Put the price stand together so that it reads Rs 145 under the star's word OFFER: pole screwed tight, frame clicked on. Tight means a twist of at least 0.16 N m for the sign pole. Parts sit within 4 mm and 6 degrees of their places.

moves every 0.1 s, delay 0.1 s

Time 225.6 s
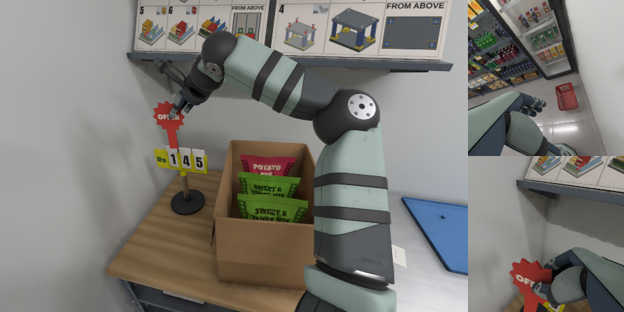C533 R454552384435576504505500600001t513532604i520545605m506545605r491536547e540532324 L389531167471593521471470591081t513510603i518411604m503411605r489410602e444513217 E453533

B509507502
B505504501
hold
hold
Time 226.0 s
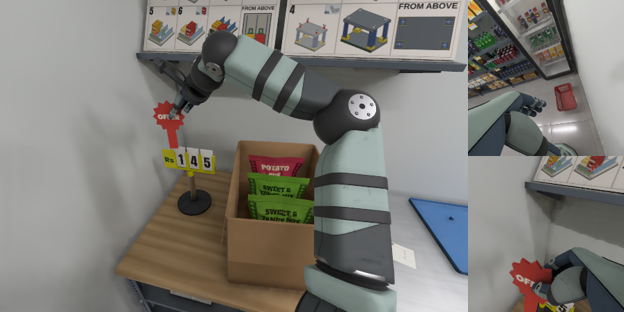C533 R454552384435576504505500600001t513532604i520545605m506545605r491536547e541532324 L389531167471593521471470591081t513510603i518411604m503411605r489410602e444513217 E453533

hold
hold
hold
hold
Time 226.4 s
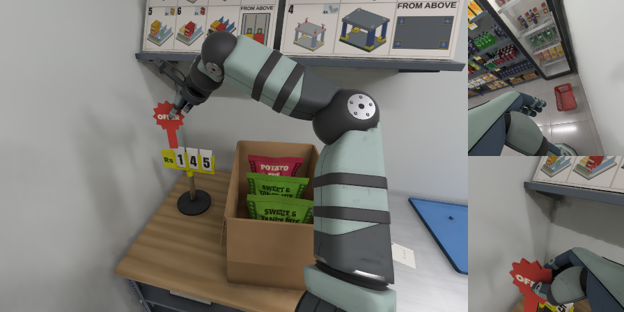C533 R454552384435576504505500600001t513532604i520545605m506545605r491536547e540532324 L389531167470593521471470591081t513510603i518411604m503411605r489410602e443513217 E453533

hold
hold
hold
R502502507500501500500
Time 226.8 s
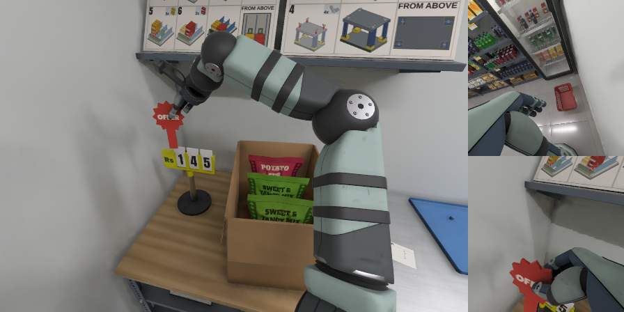C533 R454552384435576504505500600001t513532604i520545605m506545605r491536547e540532324 L389531167470593521471470591081t513510603i518411604m503411605r489410602e444513217 E453533

R501505517500502500500
R501509528501504500500
R503513537502507500500
R504515543502508500500
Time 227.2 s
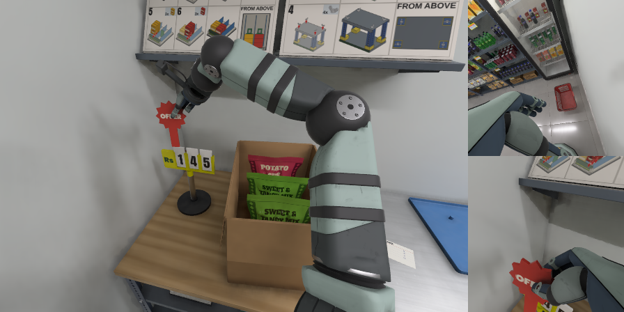C533 R454555394435576507510499599000t513532604i520545605m506545605r491536547e535534327 L389531167470593521471470591081t513510603i518411604m503411605r489410602e443513217 E453533

R505516544502508500500
R505516537501507501500 L501500498
R504515527501506501500
R502514514
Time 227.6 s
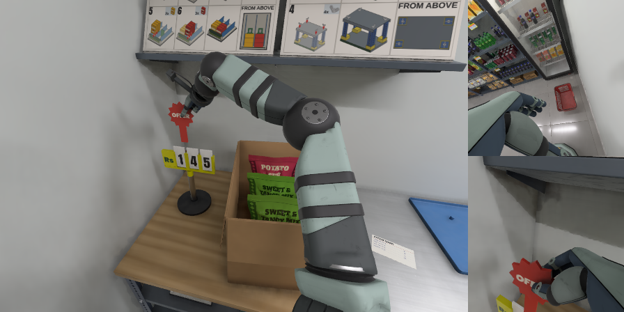C533 R456562411436576515521498598000t513532604i520545605m506545605r491536547e528539330 L389531167470593521471470591081t513510603i518411604m503411605r489410602e444513217 E453533

R501513504
R501508499
hold
hold
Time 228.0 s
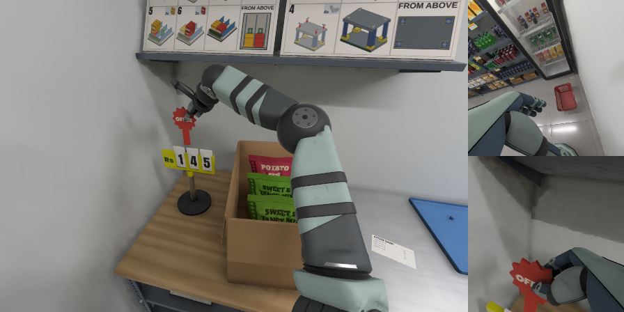C533 R457567414436575517523497597000t513532604i520545605m506545605r491536547e528540332 L389531167470593521471470591081t513510603i518411604m503411605r489410602e444513217 E453533

hold
hold
R500501498
R500503498500501500500
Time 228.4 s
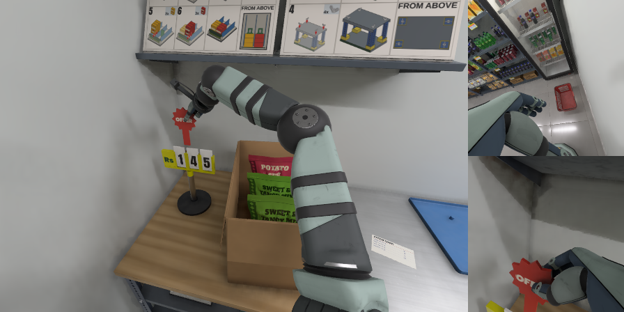C533 R456567414436575517523497597000t513532604i520545605m506545605r491536547e528540332 L389531167470593521471470591081t513510603i518411604m503411605r489410602e444513217 E453533

R500504498501501499500
R500504498
R500505498
R500505498
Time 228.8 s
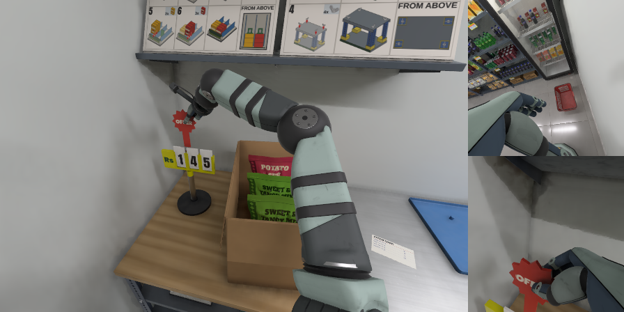C533 R456570414437576518523496597000t513532604i520545605m506545605r491536547e528541332 L389531167470593521471470591081t513510603i518411604m503411605r489410602e444513217 E453533

R500504498
R501504499
R501504498
R500504498
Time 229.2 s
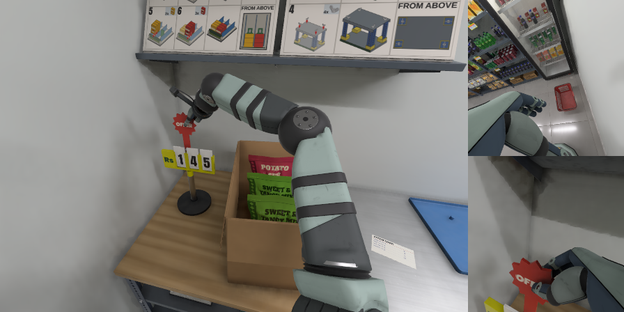C533 R456572414437576518523496597000t513532604i520545605m506545605r491536547e529542333 L389531167470593521471470591081t513510603i518411604m503411605r489410602e444513217 E453533

R500504498t500510496
R501504498
R501504498
R500504498
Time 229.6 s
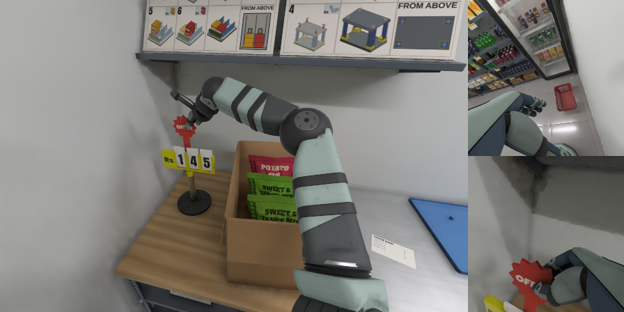C533 R456574414437576518523496597001t513532604i520545605m506545605r491536547e530543333 L389531167470593521471470591081t513510603i518411604m503411605r489410602e444513217 E453533

R500505498
R501504499
R501502499
hold
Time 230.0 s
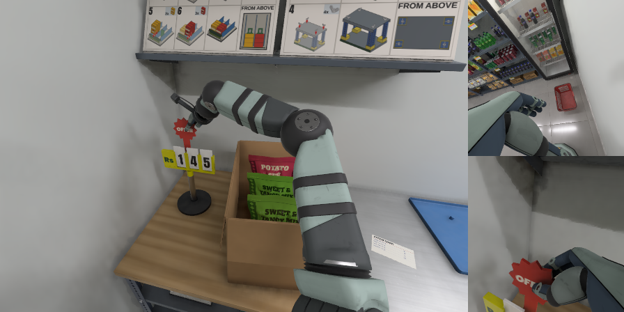C533 R456576414437576518523496597001t513532604i520545605m506545605r491536547e530543334 L389531167470593521471470591081t513510603i518411604m503411605r489410602e444513217 E453533

hold
hold
R500504498500501500500
R500509497500502500500
R501510498
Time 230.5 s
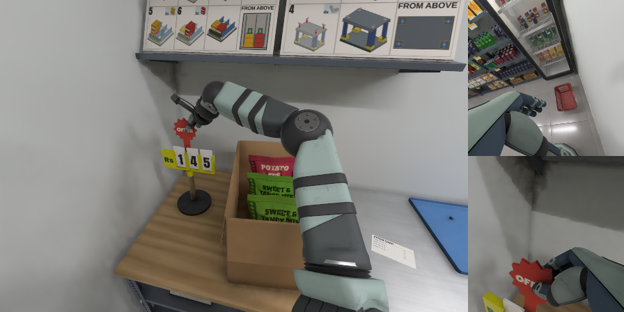C533 R456578414437576519524496597001t513532604i520545605m506545605r491536547e530544334 L389531167470593521471470591081t513510603i518411604m503411605r489410602e444513217 E453533

R501508498
R501504498
hold
hold
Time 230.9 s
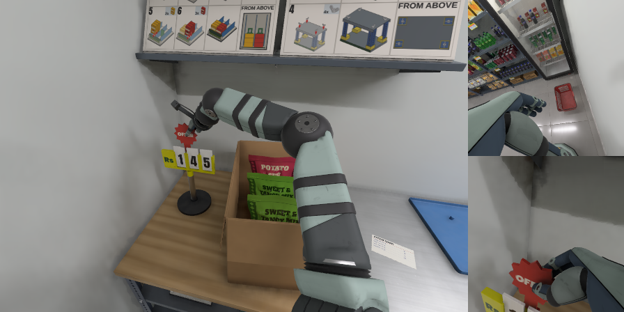C533 R456581414438576519525496597001t513532604i520545605m506545605r491536547e531545334 L389531167470593521471470591081t513510603i518411604m503411605r489410602e443513217 E453533

R500500498t501508498i499496499m499495498
R500501498t500503499i500499499m500498499
Rt500499500i500501500m500501500
R501500499
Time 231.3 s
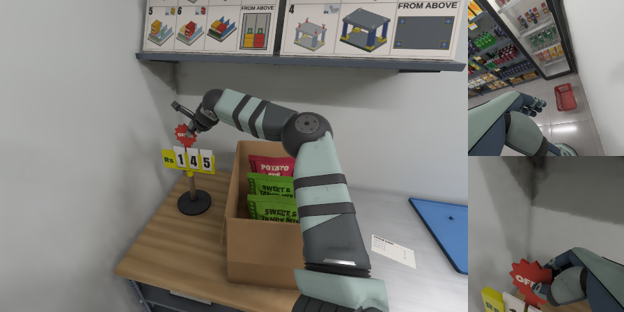C533 R456581414438576519525496597003t513530604i520546605m506545606r491536547e531545335 L389531167470593521471470591081t513510603i518411604m503411605r489410602e444513217 E453533

Ri500501500m500501500
Rt500499500i500501500m500501500
Rt500497500i500503500m500503500
R501498498t500493500i500508500m500508500r500499502
R505492497t500490500i500511500m500511500r500498505
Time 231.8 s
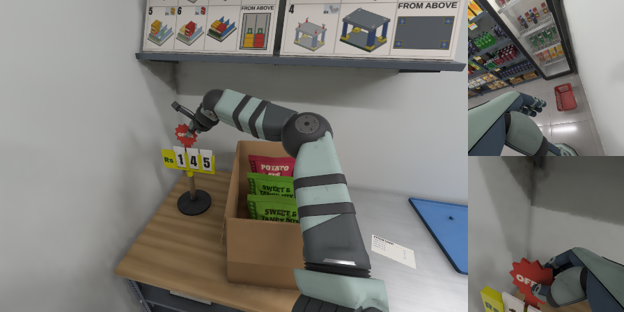C533 R456582414438576519525496597008t513528604i520548605m506548606r491536547e531545335 L389531167470593521471470591081t513510603i518411604m503411605r489410602e444513217 E453533

R509485495t500488500i500512500m500512500r500498505
R514481493t500488500i500512500m500512500r500499505
R517478493t500488500i500511500m500511500r500500504
R518477493t500490500i500509500m500510500
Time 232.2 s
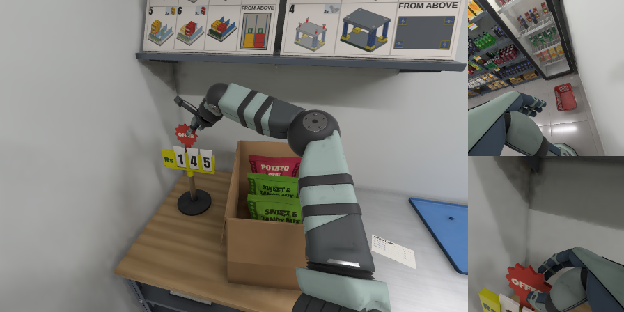C533 R461576412438576519525496597036t513515604i520563605m506563606r491534553e536542333 L389531167470593521471470591081t513510603i518411604m503411605r489410602e444513217 E453533

R518477492t500495500i500506500
R515481486
R512486479
R507492472e517499496
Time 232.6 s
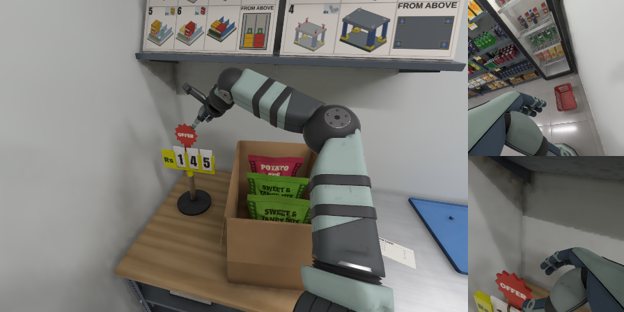C533 R467568409438576519525496597050t512508604i520570605m506571606r491534555e541540330 L389531167470593521471470591081t513510603i518411604m503411605r489410602e443513217 E453533

R503497465
R500502462
R498506463
R498507471
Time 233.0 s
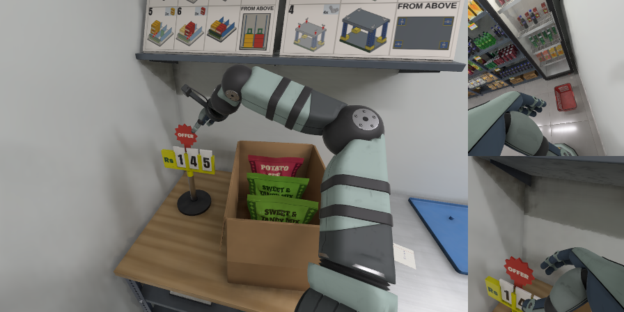C533 R468567394437576519525496597051t512508604i520571605m506571606r491534555e550540328 L389531167470593521471470591081t513510603i518411604m503411605r489410602e443513217 E453533

R499506481
R500503491
R500501497500500500500
hold
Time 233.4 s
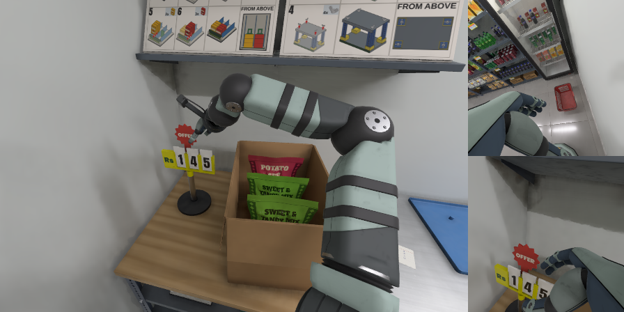C533 R468569388437576519525496597051t512508604i520571605m506571606r491534555e551540328 L389531167470593521471470591081t513510603i518411604m503411605r489410602e443513217 E453533

R501499498
hold
hold
hold
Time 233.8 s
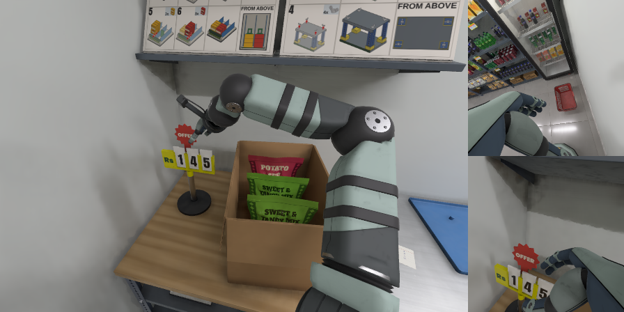C533 R468569387437576519525496597051t512508604i520571605m506571606r491534555e551540328 L389531167470593521471470591081t513510603i518411604m503411605r489410602e443513217 E453533

R500499499
hold
hold
hold
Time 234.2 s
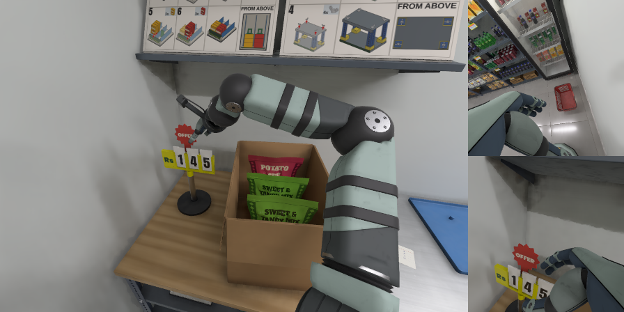C533 R468569388437576519525496597051t512508604i520571605m506571606r491534555e551540328 L389531167470593521471470591081t513510603i518411604m503411605r489410602e443513217 E453533

done
